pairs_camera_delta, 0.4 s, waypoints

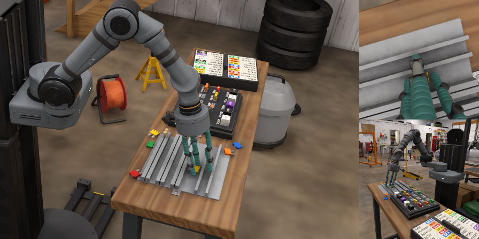R 63 144 1432, 15 86 48, 22 44 -87, 45. Base. Camera 927, 11 -83 -55

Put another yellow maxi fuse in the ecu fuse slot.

position x=+1 y=+0 z=+0 rotation rx=+0.1 ry=+0.0 rz=-0.1 grip=-13
